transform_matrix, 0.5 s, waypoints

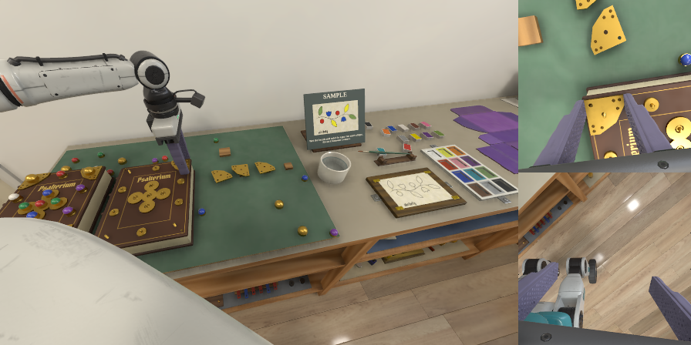R 311 -309 295, 0 0 -100, -17 -98 0, 128. L 421 429 80, 0 0 -100, -79 -62 0, 53. Base. Head 27 46. Camera 142 37 481, 62 32 -72, 46 -89 0
right matrix: 0.985 -0.174 0.001 0.311 -0.174 -0.985 0.003 -0.309 0.001 -0.003 -1.000 0.295; gripper: 0.128
left matrix: 0.617 -0.787 0.003 0.421 -0.787 -0.617 0.000 0.429 0.002 -0.002 -1.000 0.080; gripper: 0.053
base: 0.000 0.000 0.000
head: 0.473 0.803

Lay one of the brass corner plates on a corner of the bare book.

right matrix: 0.985 -0.174 0.001 0.311 -0.174 -0.985 0.002 -0.309 0.001 -0.003 -1.000 0.295
left matrix: 0.617 -0.787 0.002 0.422 -0.787 -0.617 -0.001 0.429 0.002 -0.001 -1.000 0.080; gripper: 0.063
